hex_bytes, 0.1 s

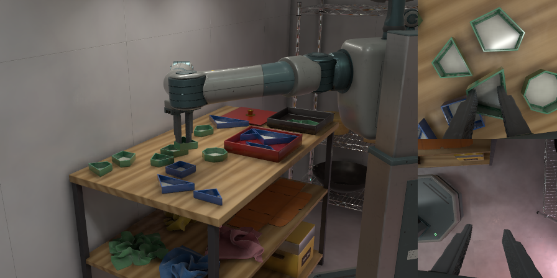R 795 409 1882, 0 100 0, 69 0 72, 52. L -98 553 1575, -1 100 0, 76 1 65, 35. Base. Camera 637, 0 33 95, 100 1 0

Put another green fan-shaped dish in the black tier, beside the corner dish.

8008008008008008009788069367FD7FC8038B2AB3800800800
